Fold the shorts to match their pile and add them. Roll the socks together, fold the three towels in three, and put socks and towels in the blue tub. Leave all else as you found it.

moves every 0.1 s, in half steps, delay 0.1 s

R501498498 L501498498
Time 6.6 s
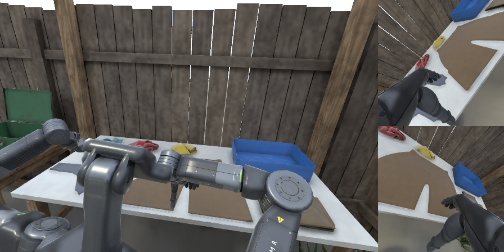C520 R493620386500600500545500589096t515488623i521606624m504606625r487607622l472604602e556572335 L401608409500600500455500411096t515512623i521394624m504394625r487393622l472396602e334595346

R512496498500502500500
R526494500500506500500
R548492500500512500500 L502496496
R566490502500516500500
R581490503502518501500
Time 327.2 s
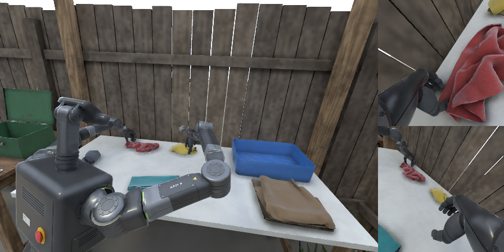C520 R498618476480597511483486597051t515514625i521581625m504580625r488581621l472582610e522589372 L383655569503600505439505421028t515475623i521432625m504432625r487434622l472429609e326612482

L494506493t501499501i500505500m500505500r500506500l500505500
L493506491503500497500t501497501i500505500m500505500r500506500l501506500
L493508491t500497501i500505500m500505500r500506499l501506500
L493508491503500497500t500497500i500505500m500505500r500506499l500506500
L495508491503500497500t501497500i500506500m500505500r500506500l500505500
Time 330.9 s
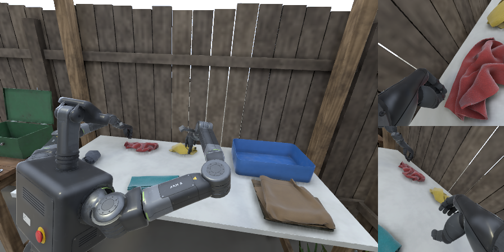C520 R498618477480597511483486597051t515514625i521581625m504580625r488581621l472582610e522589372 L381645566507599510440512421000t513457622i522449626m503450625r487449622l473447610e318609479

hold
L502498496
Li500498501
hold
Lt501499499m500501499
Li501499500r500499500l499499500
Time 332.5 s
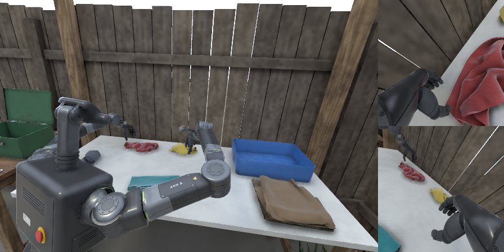C520 R498618477480597511483486597051t515514625i521581625m504580625r488581621l472582610e522589372 L382646568503600505449506414056t515489624i521417626m504418625r488418621l472415609e324608482

L503498503497492503500
L502498505497490503500
L504498506497492503500
L504498506497492503500
L503498503497494503500
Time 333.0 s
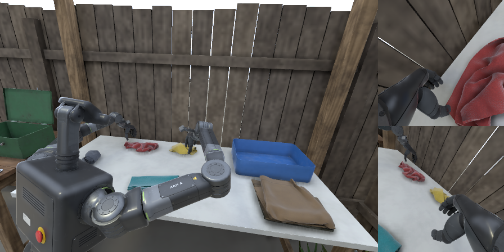C520 R498618477480597511483486597051t515514625i521581625m504580625r488581621l472582610e522589372 L383646570501600501454502411056t514489624i521418625m504418625r488418621l472415609e327607483

L502498501497494501500
L501502498
L499508497
L498516495
L497522492
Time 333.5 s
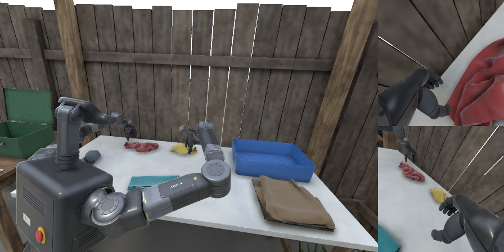C520 R498618477480597511483486597051t515514625i521581625m504580625r488581621l472582610e522589372 L383648570500600500457500409056t514489624i521418625m504418625r488418621l472415609e330607483

L498524490e494506500
L498524490
L498522490
L498522488
L498518488
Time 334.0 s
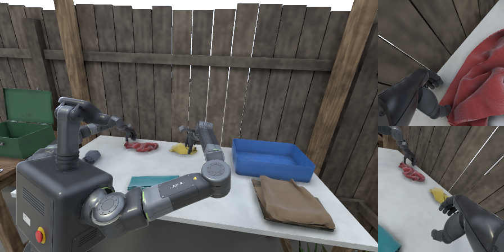C520 R498618477480597511483486597051t515514625i521581625m504580625r488581621l472582610e522589372 L383655569500600500457500410056t514489624i521418625m504418625r488418621l472415609e327609482

L498512490
hold
Lt501502501
Lt502503501
hold
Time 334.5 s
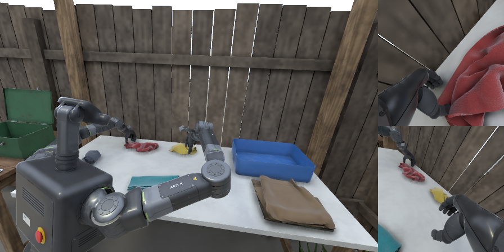C520 R498618476480597511483486597051t515514625i521581625m504580625r488581621l472582610e522589372 L383656568500600500457500409054t514487624i521418625m504418625r488418621l472415609e326610482

hold
L498508495t501496500i500505500m500505500r500505500l500504500
L497508492
L495508491t501496500i500505500m500505500r500505500l500504500
L495508491t501496500i500505500m500505500r500505500l500504500
L495508491t501496500i500505500m500505500r500505500l500504500
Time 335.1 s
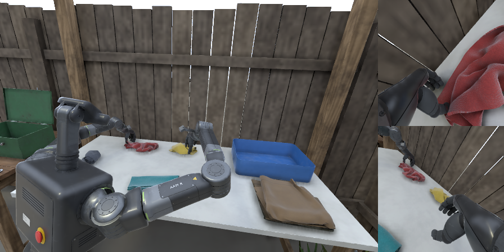C520 R498618476480597511483486597051t515514625i521581625m504580625r488581621l472582610e522589372 L382656567500600500457500410043t514482624i521424625m504424625r488424621l472421610e325610482

L495508491i500505500m500505500r500505500l500504500
L495506491t501497500i500505500m500505500r500505500l500504500
L495506491t501497501i500505500m500505500r500505500l500504500
L495506491t501498501i500505500m500505500r500505500l500504500
L495506491t501498501i500505500m500505500r500505500l500505500
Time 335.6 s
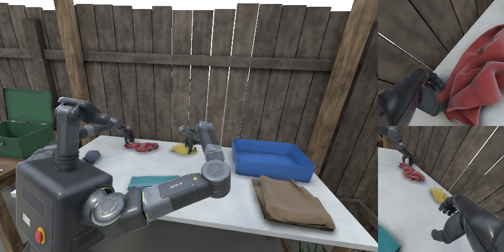C520 R498618476480597511483486597051t515514625i521581625m504580625r488581621l472582610e522589372 L381655565500600500457500410029t514476624i521432625m504432625r488432621l472427610e322610481

L495508491t501497500i500505500m500505500r500505500l500505500
L496508490t501496500i500505500m500505500r500505500l501505500
Lt501497500i500505500m500505500r500505500l501506500
L495506491t501498501i500505500m500505500r500505500l500506500
L495506491t501498501i500505500m500505500r500505500l500506500
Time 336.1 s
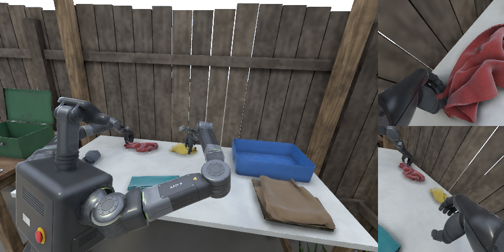C520 R498618476480597511483486597051t515514625i521581625m504580625r488581621l472582610e522589372 L381656564500600500458500409015t514470624i521439626m504440625r488439622l473436610e321610480

L496508490t501497501i500506500m500505500r500505500l500506500
L495508491t501497501i500506500m500505500r500505500l500506500
L495508491t501497501i500506500m500506500r500505500l500506500
L497508492t501496500i500507499m500506499r500506500l500506500
L498508490t500495500i500508498m500507499r500506500l500506500
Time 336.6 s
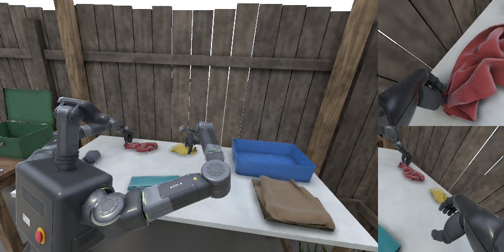C520 R498617476480597511483486597051t515514625i521581625m504580625r488581621l472582610e522589372 L380655562501600500457501410004t515464625i522445627m504445626r487446622l472444610e319610480

L497508492499500502500t500498500i499504499m500507499r500506500l500506499
Lt501493498i499507498m500504498r500505499
Lt502481493i498514495m501507496
Lt503471487i498519492m501510494
Lt504468486i498520491
hold
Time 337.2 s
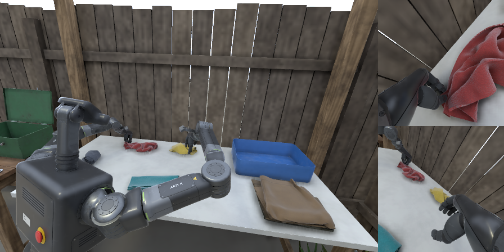C520 R498618476480597511483486597051t515514625i521581625m504580625r488581621l472582610e522589372 L380655562500600500457500410001t514463625i519447626m503448627r487451622l472451609e318610480

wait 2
L497496497500502500500
L500484496502504501500
L502464494504504500500
L508446492506506496500
L508434490506506496500e494476498
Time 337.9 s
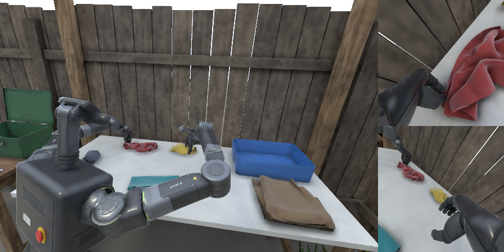C520 R498618477480597511483486597051t515514625i521581625m504580625r488581621l472582610e522589372 L380651561501600502455502411001t514463625i519447626m503448627r487451622l472451609e317608479

L511430489508508497500
L513430490509510495500
L514432488509512493500
L512434488510512491500
L512432486512512492500
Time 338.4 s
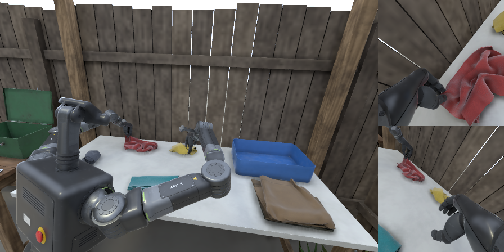C520 R498617477480597511483486597051t515514625i521581625m504580625r488581621l472582610e522589372 L383636559505600508449509414001t514463625i519446626m503448627r487451622l472451609e315604478

L514432486513514490500
L515434485513514490500
L516434483513514490500
L514434482513514490500e492484494
L514434482513514490500
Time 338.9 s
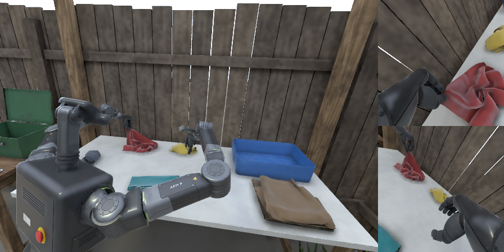C520 R498617477480597511483486597051t515514625i521581625m504580625r488581621l472582610e522589372 L387620557514597518441523423001t514462625i519446626m503447627r487451622l472451609e312602477

L514434482511514489500
L515434480511514489500m502511494
L515434480513514490500
L512434481513514490500
L510434480513512490500
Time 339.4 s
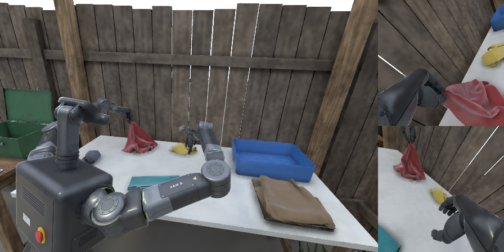C520 R498618477480597511483486597051t515514625i521581625m504580625r488581621l472582610e522589372 L392602552526593526434537435001t515462625i519446627m503447627r487451622l472451609e311598476

L509434478511512489500
L510432476513514490500
L509432478512514492500e503484499
L509432478512512492500
L510434476511512489500
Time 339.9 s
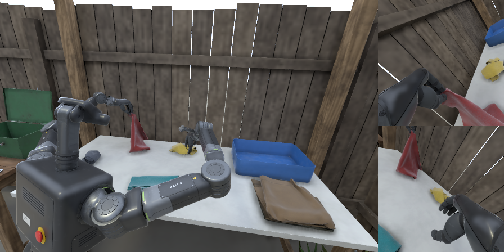C520 R498618477480597511483486597051t515514625i521581625m504580625r488581621l472582610e522590372 L394585548537587532431549447001t515462624i519445627m503447627r487451622l472451609e311595475

L509436473511514489500
L508436471513514490500
L508438471513514490500
L509440469510514491500
L507442468510516491500
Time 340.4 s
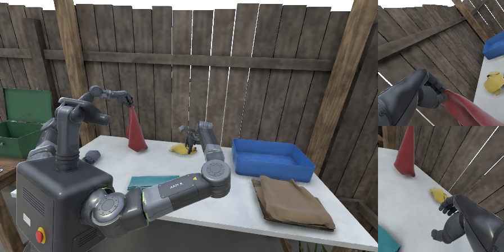C520 R498617477480597511483486597051t515514625i521581625m504580625r488581621l472582610e522590372 L397570542548580536430559461000t515461624i519445627m503447627r487452622l472451609e312593475

L506446464509516493500
L506446459511518494500e504486500
L508448456510520496500
L507448453509520495500
L506452450509518495500
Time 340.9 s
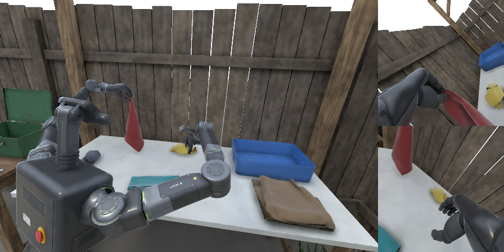C520 R498617476480597511483486597051t515514625i521581625m504580625r488581621l472582610e522589372 L399556532557574534428566477000t516461624i519445627m503447627r487452622l472451609e313590475

L504452448509518493500
L504456448509518495500
L504460450509518495500
L502468458508514497500
L503478467505510498500
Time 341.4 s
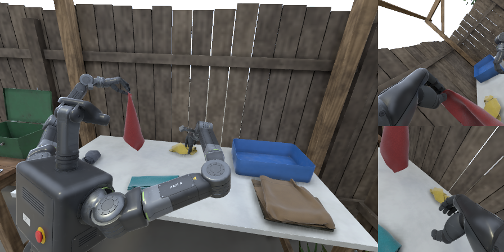C520 R498618477480597511483486597051t515514625i521581625m504580625r488581621l472582610e522589372 L400546520566569530429570493000t516461624i519444627m503447627r487452622l472451609e314589475

L501488481
hold
L500496496
hold
hold
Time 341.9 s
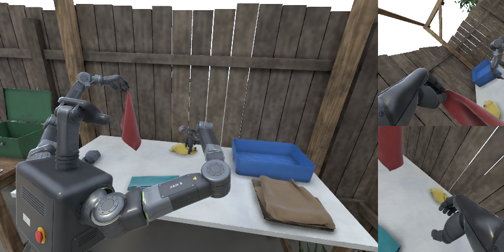C520 R498618477480597511483486597051t515514625i521581625m504580625r488581621l472582610e522589372 L401544517567568529429571496000t516461624i519444627m503447627r487452622l472451609e314588475

hold
hold
hold
hold
hold
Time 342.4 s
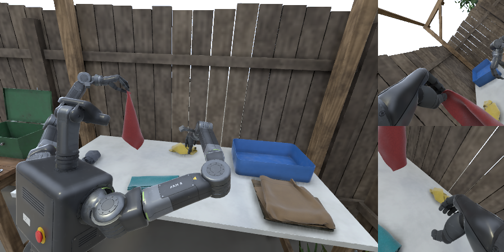C520 R498618477480597511483486597051t515514625i521581625m504580625r488581621l472582610e522589372 L401544517567568529429571496000t516461624i519444627m503447627r487452622l472451609e314588475

hold
hold
hold
hold
hold
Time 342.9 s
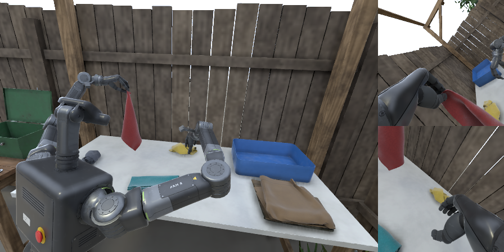C520 R498618477480597511483486597051t515514625i521581625m504580625r488581621l472582610e522589372 L401544517567568529429571496000t516461624i519444627m503447627r487452622l472451609e314588475

L503498497500502500500
L508498497 B500500503
L512498496500502500500 B500500505
L516496498500502500500 B500500508
L521498496500504500500 B500500510
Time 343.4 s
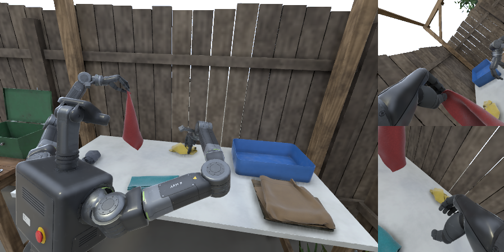C520 R497618477480597511482486597051t515514625i521581625m504580625r488581621l472582610e522589373 L401544517567569529429571496000t516461624i519444627m503447627r487452622l472451609e314588475

L526498496501506498500 B500500512
L530498495501506498500e518496508 B499500514
L536496496500506500500e523490507 B499500516
L540494493500508500500 B499500518
L544496492500508500500 B500500519
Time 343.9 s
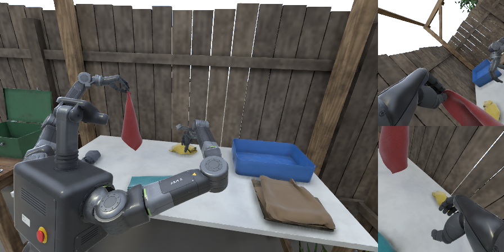C520 R491617483480597509477486596051t515514625i521581625m504580625r488581621l472582610e520589380 L401544517567568529429571496000t516461624i519444627m503447627r487452622l472451609e313586473

L547500496500508500500 B500500520
L549498497502508501500 B500500522
L552498496500510500500 B499499523
L551496491501510498500 B499499524
L556498491501510498500 B499500524
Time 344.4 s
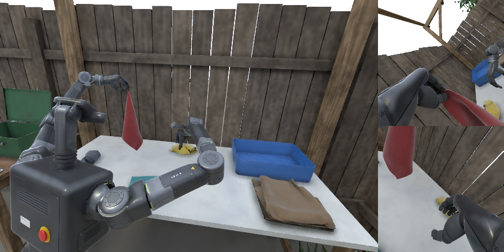C520 R482618490479597508470486595051t515514625i521581625m504580625r488581621l472582610e519589389 L401544518567569529429570496000t516461624i519444627m503447627r487452622l472451609e314585471

L555496493503510499500 B500500525
L554498496500510500500e543488511 B500500525
L554498494500510500500 B499500525
L555498493500510500500 B499500524
L554496490501510498500 B499500524
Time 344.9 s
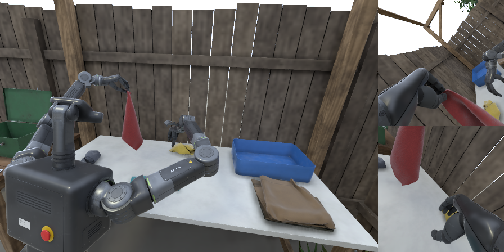C520 R470618497478597506462486591051t515514625i521581625m504580625r488581621l472582610e516589400 L401544518567569529429571497000t516461624i519444627m503447627r487452622l472451609e314583467

L552496494501510498500 B500500524
L550498495500510500500 B499500522
L545498495500508500500 B499500521
L544498492500508500500 B499500520
L540496493500508500500 B500500519
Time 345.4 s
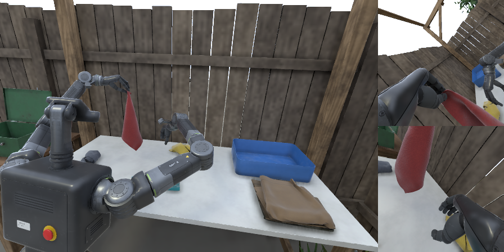C520 R457618503478597504454486588051t515514625i521581625m504580625r488581621l472582610e511589412 L401544517567568529429571496000t516461624i519444627m503447627r487452622l472451609e316582463

L539498495500508500500 B500500517
L534498497500506500500 B500500515
L528498496501504498500e522490505 B500499513
L522496494503504499500 B500499511
L518496494 B500500509
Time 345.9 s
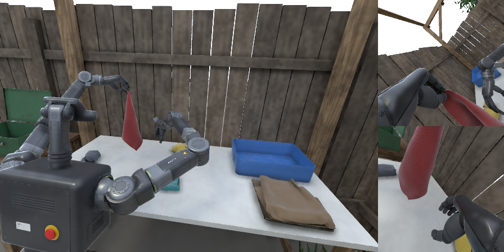C520 R449618507478597503449486585051t515514625i521581625m504580625r488581621l472582610e508589418 L401544517567568529430571497000t516461624i519444627m503447627r487452622l472451609e317580460

L515498495500504500500 B499500507
L508498497 B499500505
L503498497
hold
hold
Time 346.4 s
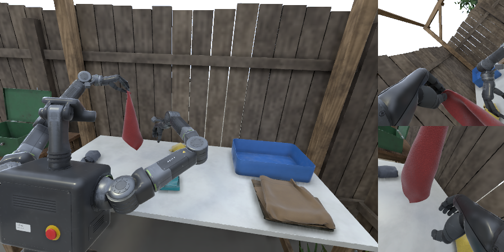C520 R447617508478597503448486584051t515514625i521581625m504580625r488581621l472582610e507589420 L401544517567568529429571497000t516461624i519444627m503447627r487452622l472451609e318580459

hold
hold
hold
hold
hold
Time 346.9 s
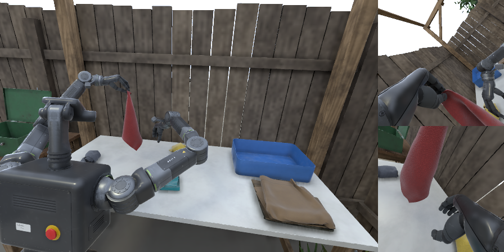C520 R447618508478597502448486584051t515514625i521581625m504580625r488581621l472582610e507589420 L401544517567568529429571497000t516461624i519444627m503447627r487452622l472451609e318580459

R500494496497498503500 L498500488502502501500
R500492494494496504500 L498500478502504501500
R504490491491496507500 L499502467501508503500
R505488489487494510500 L498504458503510503500
R505484487484494513500 L500504452502512505500
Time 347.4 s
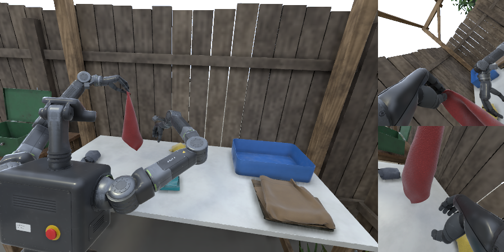C520 R447616507474596497446488583051t515514625i521581625m504580625r488581621l472582610e507590420 L401544513567569527428570500000t516461624i519444627m503447627r487452622l472451609e315581459

R505484487484492513500 L500504448502512505500
R505484487484492513500 L500504448503512503500
R505484487481492514500 L498506447505514504500
R505484487481492514500 L500506448504514506500e488502497
R505484487484492513500 L501506446504514506500
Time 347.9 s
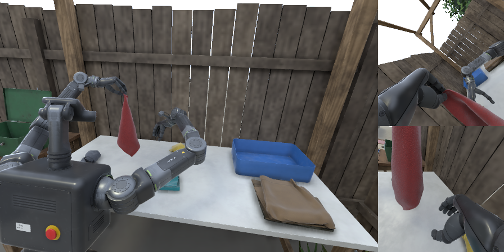C520 R448613504465592483442493581051t515514625i521581625m504580625r488581621l472583610e506591423 L402546501567571523426567509000t516461624i519444627m503447627r487452622l472451609e312583459

R505484487484492513500 L501504446502512505500
R506484485482492512500 L501506446503514503500
R505486487482492512500 L499504450503512503500
R503488488485492511500 L499504456503512503500
R502488490489494511500 L498502462502510505500
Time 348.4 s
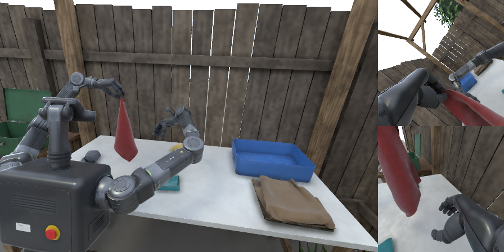C520 R450609500457584467437498578051t515514625i521581625m504580625r488581621l472583610e503592426 L402548489566573518425564519000t517461624i519444627m503448627r487452622l472451609e309585458

R503490493492496508500 L499502471
R502494494 L500500480501504503500
L499498491500502500500
R497498497498500499500 L499498497
hold
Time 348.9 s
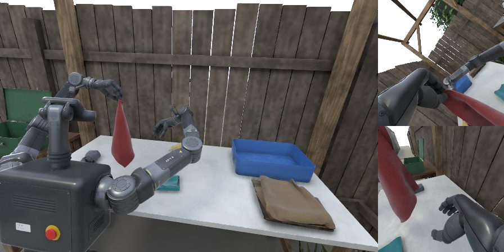C520 R450608499453579460435499576051t515514625i521581625m504580625r488581621l472583610e501593427 L402549483565574515425561524000t517461624i519444627m503448627r487453621l472451609e308585458

hold
hold
R499496497
L497498497
hold
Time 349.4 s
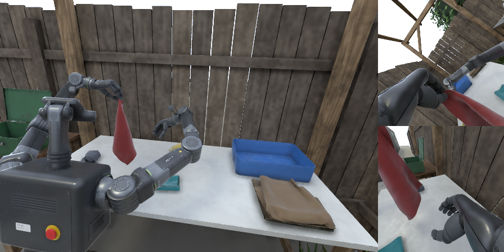C520 R450608499453579460435500576051t515514625i521581625m504580625r488581621l472583610e501593427 L402549483565574515425562523000t517461624i519444627m503448627r487453621l472451609e308585458

hold
L497498497
hold
hold
hold
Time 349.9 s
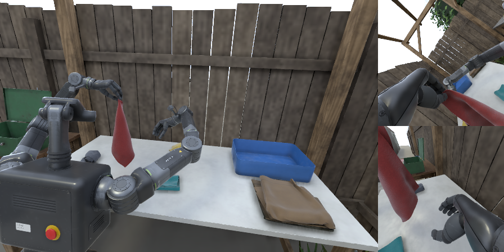C520 R450608499453579460435500576051t515514625i521581625m504580625r488581621l472583610e501593427 L402549483565574515425562523000t517461624i519444627m503448627r487453621l472451609e308585458

hold
hold
hold
hold
hold
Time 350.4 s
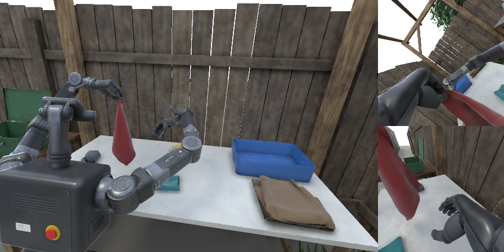C520 R450608499453579460435500576051t515514625i521581625m504580625r488581621l472583610e501593427 L402549483565574515425562523000t517461624i519444627m503448627r487453621l472451609e308585458

hold
hold
hold
hold
hold
